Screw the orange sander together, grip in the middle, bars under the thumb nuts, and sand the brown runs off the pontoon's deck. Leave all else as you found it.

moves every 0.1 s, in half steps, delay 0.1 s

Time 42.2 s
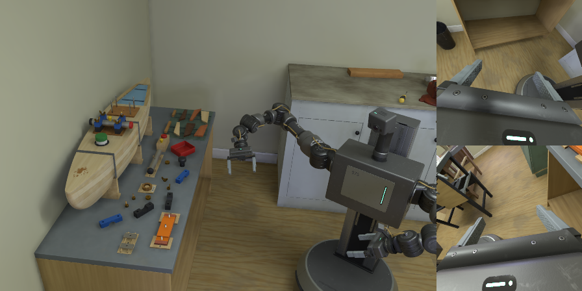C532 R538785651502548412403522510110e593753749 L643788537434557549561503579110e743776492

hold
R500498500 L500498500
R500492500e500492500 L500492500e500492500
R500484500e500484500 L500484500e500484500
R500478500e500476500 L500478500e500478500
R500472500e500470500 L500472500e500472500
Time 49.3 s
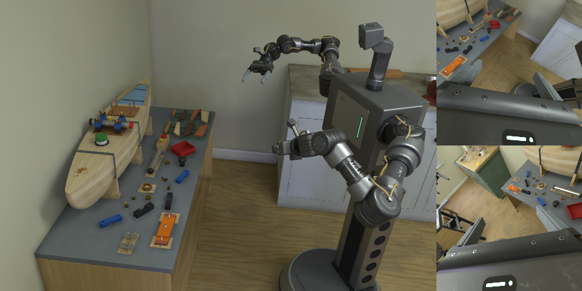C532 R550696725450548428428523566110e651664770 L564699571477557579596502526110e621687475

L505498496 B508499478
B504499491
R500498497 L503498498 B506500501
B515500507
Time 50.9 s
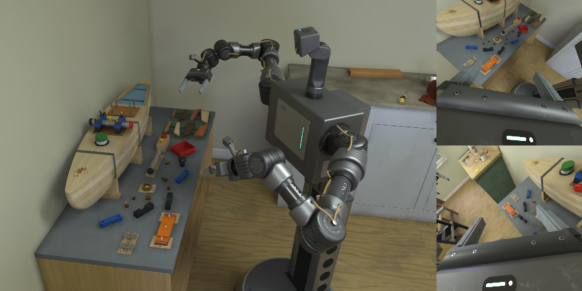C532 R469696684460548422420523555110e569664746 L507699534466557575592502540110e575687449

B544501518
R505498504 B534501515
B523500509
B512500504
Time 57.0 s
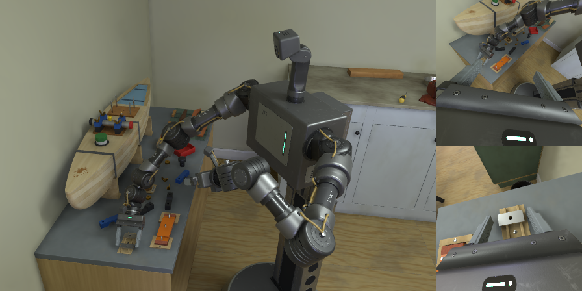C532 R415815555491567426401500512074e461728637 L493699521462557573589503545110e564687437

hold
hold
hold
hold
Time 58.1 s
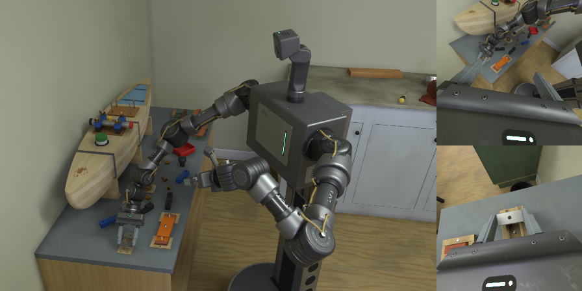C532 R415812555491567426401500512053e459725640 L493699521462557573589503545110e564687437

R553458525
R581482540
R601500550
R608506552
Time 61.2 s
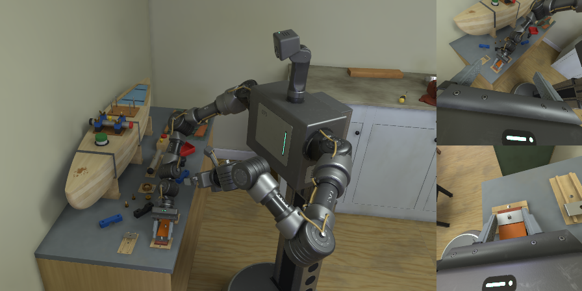C532 R450813565493567426401500510053e465728665 L493699521462557573589503545110e564687437

hold
hold
R500490503
R500472507
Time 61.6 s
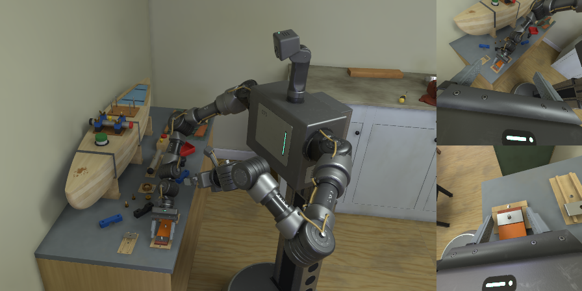C532 R450813565493567426401500510070e465728665 L493699521462557573589503545110e564687437

R487456512500500500504
R463446520
R429454525
R400480526500500500500
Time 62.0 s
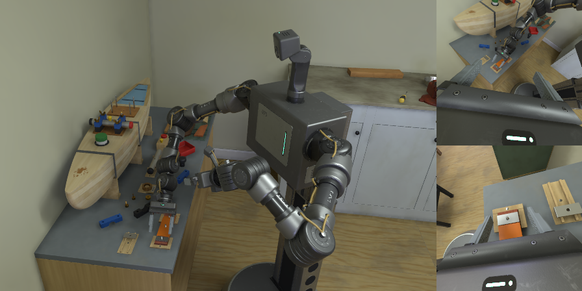C532 R447805568492567426401500510074e463722670 L493699521462557573589503545110e564687437

R385500525
R389506522500502500500
R413504517
R444502511
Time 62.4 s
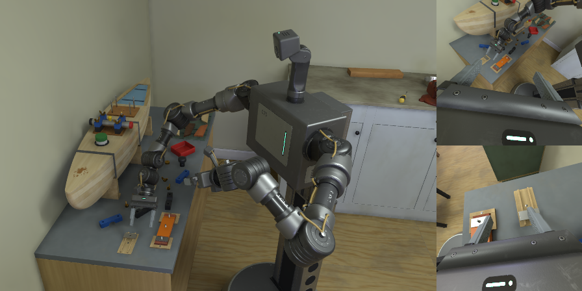C532 R425803573492567426401500511074e459718666 L493699521462557573589503545110e564687437

R470500507
R485500503
R491500502
hold
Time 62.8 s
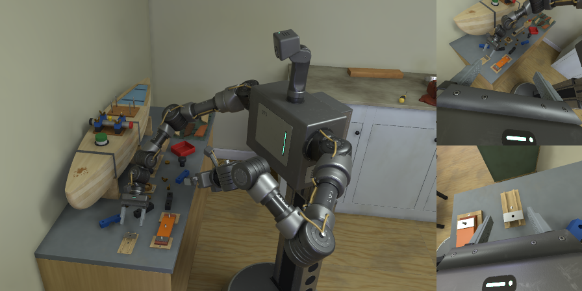C532 R417804575492567426401500511074e458718662 L493699521462557573589503545110e564687437

hold
hold
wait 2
R500516493
R498532484
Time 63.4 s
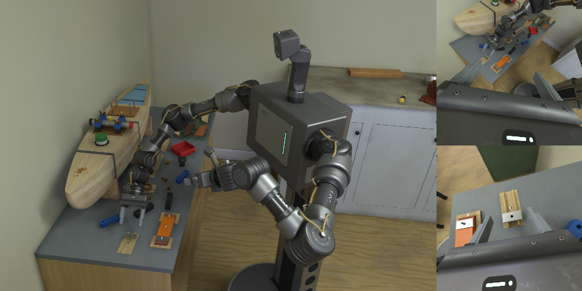C532 R416804575492567426401500511074e458718662 L493699521462557573589503545110e564687437

R498542477
R497542480
R501536487
R499528496
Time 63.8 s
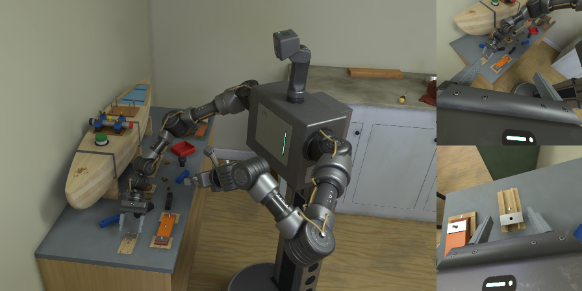C532 R416811571492567426401500511074e459724655 L493699521462557573589503545110e564687437

hold
R500506500
hold
R502500499500500500468
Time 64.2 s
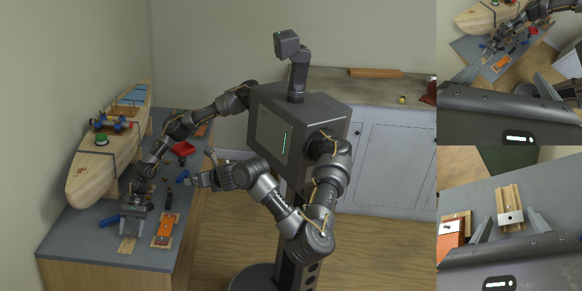C532 R415815570492567426401500511074e460726651 L493699521462557573589503545110e564687437

hold
hold
hold
hold
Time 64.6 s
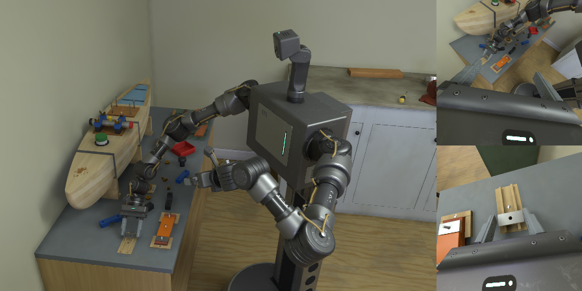C532 R416815570492567426401500511053e460726651 L493699521462557573589503545110e564687437

hold
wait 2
R500482500
R501464502
R508446511
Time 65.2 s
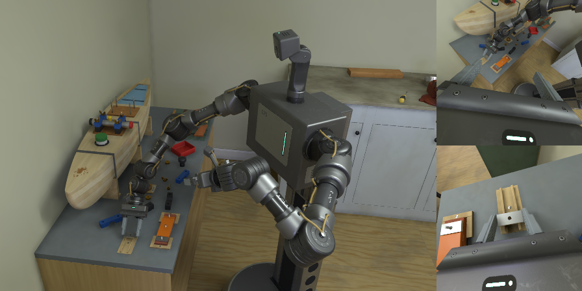C532 R416813570492567426401500512053e460725652 L493699521462557573589503545110e564687437

R524442522
R546458546
R570480565
R585498582
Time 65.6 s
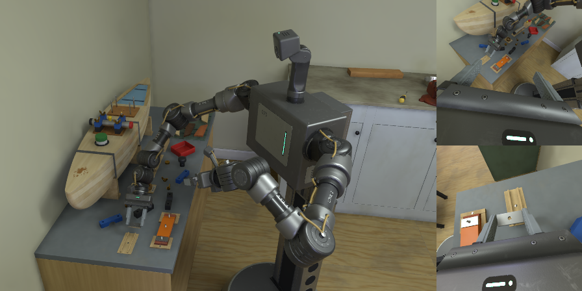C532 R422804577491567426401500512053e459718665 L493699521462557573589503545110e564687437

R590506585
R590510585
R590508585
R581508577e538480569
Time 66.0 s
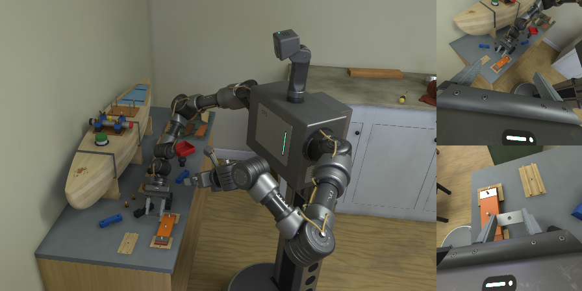C532 R441805595491567426401500512053e467716685 L493699521462557573589503545110e564687437

R570506565
R550506548
R530504530
R515502514
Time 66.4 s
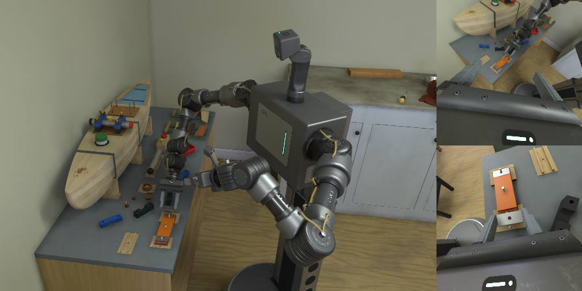C532 R454806607491567426401500512053e474712698 L493699521462557573589503545110e564687437

R509500506
R504500502
hold
hold
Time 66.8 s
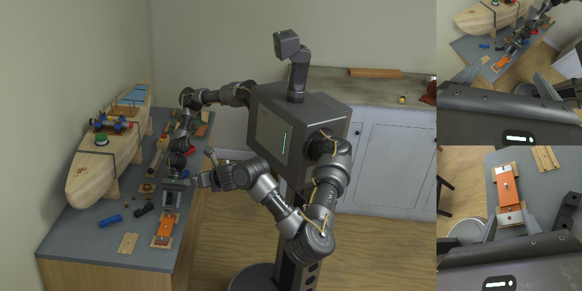C532 R455806608492567426401500511053e475712699 L493699521462557573589503545110e564687437

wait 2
R497500482
R495502466
R494506462500498500500
R493512470
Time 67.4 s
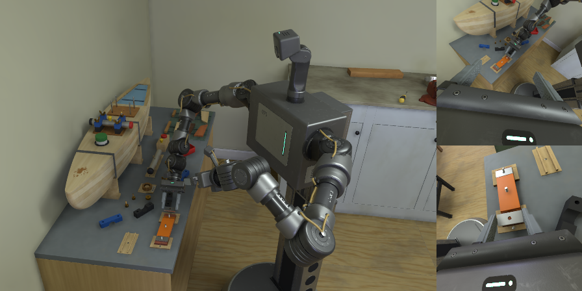C532 R455806604492567426401500511053e474713697 L493699521462557573589503545110e564687437

R497514482
R499514496
R501516502
R501518502
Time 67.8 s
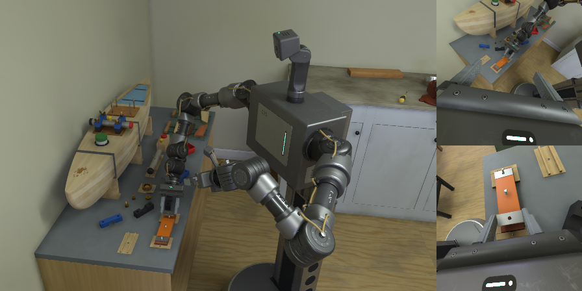C532 R454809601492567426401500511053e473716694 L493699521462557573589503545110e564687437

R500520500
R500520500
R500514500
hold
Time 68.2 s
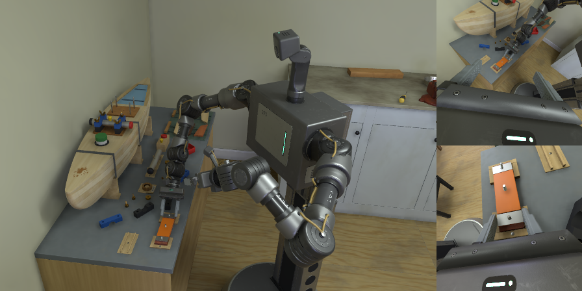C532 R454813601492567426401500510053e473719692 L493699521462557573589503545110e564687437

hold
hold
R500502500501500502517
hold
hold
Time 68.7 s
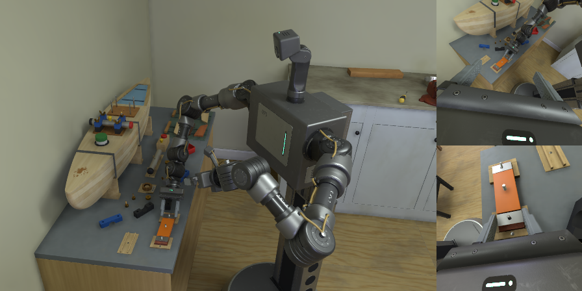C532 R454813601492567426401500511053e473719692 L493699521462557573589503545110e564687437

hold
R500496500
R501480502
R501460504
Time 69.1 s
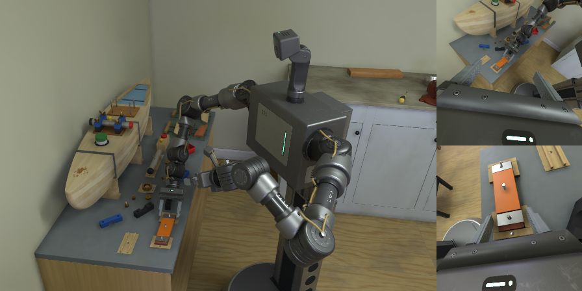C532 R454814601492567426401500511070e473719692 L493699521462557573589503545110e564687437

R498434511503500500500
R490416520507498500476
R474420539522496499500
R455438560537494500500
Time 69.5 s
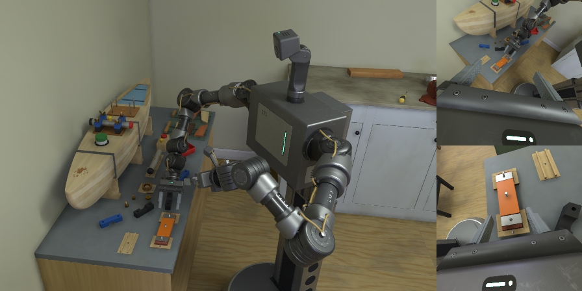C532 R453801603492569428401499510070e473710698 L493699521462557573589503545110e564687437

R433464584556492499500
R417490600569490499500e452446461
R409502609575488497500
R411508608574488496500
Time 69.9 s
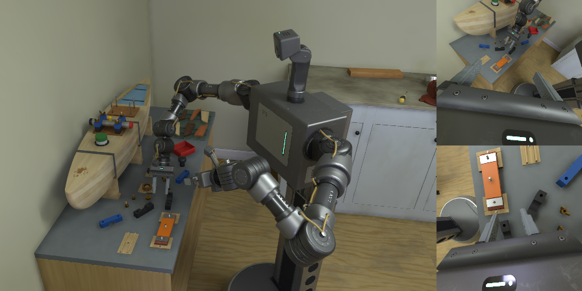C532 R441793619495590456400497504046e467697697 L494699521462557573589503545110e564687437

R428528588561490495500
R451548561544492495500
R475550533525496497500
R491538514
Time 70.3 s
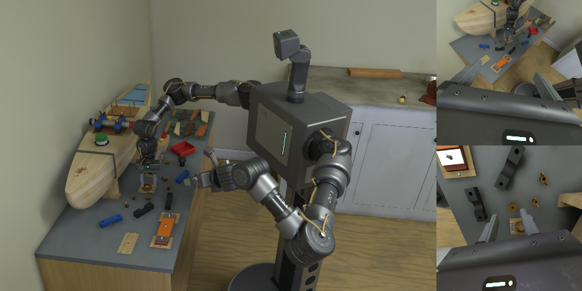C532 R426798637500600495400500496046e457696681 L493699521462557573589503545110e564687437

R500524503
R501514502501500502500
R499506498
hold
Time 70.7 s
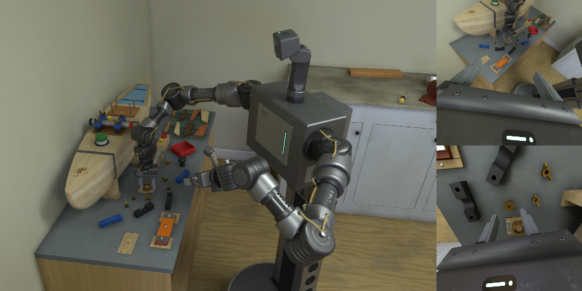C532 R425804639500600500400500496046e456699677 L493699521462557573589503545110e564687437

hold
hold
hold
R503520500500498500500
R502540499500496500500
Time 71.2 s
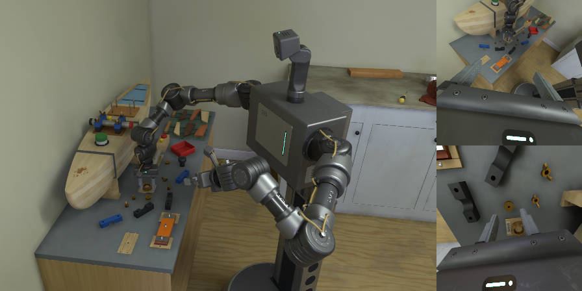C532 R425804639500600500400500496046e456699677 L493699521462557573589503545110e564687437

R502550499500496500500
R499546498
R502542499500498500500
R500534500
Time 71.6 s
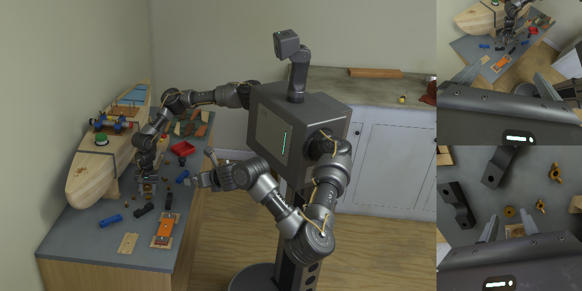C532 R425813639500600500400500493046e456704674 L493699521462557573589503545110e564687437

R500520500
hold
hold
R500498500500500500468
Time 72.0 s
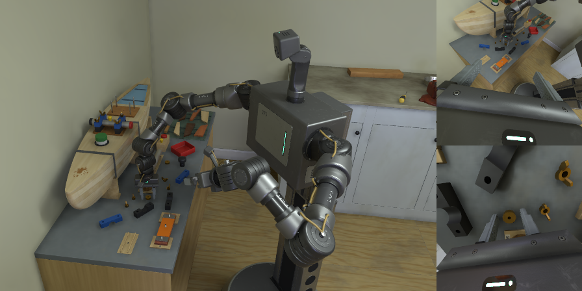C532 R425818639500600500400500493046e456707671 L493699521462557573589503545110e564687437

hold
R500500500
hold
hold
hold
